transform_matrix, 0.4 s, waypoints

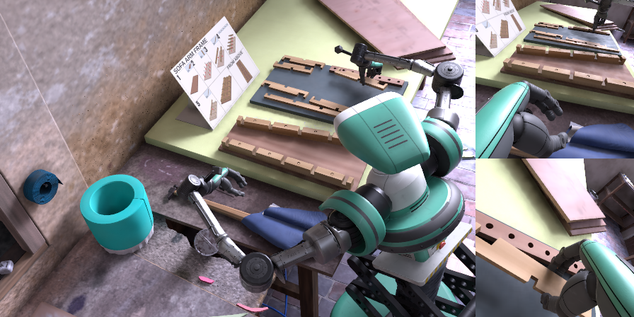R 588 -497 102, 0 0 -100, 11 -99 0, 31, tips 15 23 124, 24 70 125, 6 69 125, -10 40 61, -21 40 55. L 499 295 173, -48 -46 -75, -70 71 1, 25, tips 15 -26 125, 23 -67 126, 6 -67 126, -10 -40 66, -22 -39 60. Base. Camera -406 944 1445, 57 -41 -71, -68 -73 -12
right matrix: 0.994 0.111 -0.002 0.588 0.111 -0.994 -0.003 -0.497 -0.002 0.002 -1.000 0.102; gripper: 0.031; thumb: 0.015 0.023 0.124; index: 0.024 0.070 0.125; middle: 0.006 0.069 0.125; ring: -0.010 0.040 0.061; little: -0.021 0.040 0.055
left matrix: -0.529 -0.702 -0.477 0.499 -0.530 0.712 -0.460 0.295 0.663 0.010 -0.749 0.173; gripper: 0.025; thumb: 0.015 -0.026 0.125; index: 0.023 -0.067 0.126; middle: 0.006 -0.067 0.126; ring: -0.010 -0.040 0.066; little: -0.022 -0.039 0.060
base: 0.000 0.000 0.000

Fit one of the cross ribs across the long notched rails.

right matrix: 0.993 0.118 -0.001 0.589 0.118 -0.993 -0.015 -0.498 -0.002 0.015 -1.000 0.133; gripper: 0.017; thumb: 0.016 0.038 0.121; index: 0.023 0.064 0.123; middle: 0.006 0.062 0.123; ring: -0.010 0.041 0.057; little: -0.021 0.041 0.052
left matrix: -0.529 -0.702 -0.477 0.499 -0.530 0.712 -0.460 0.295 0.663 0.009 -0.749 0.173; gripper: 0.026; little: -0.021 -0.039 0.060
base: 0.000 0.000 0.001
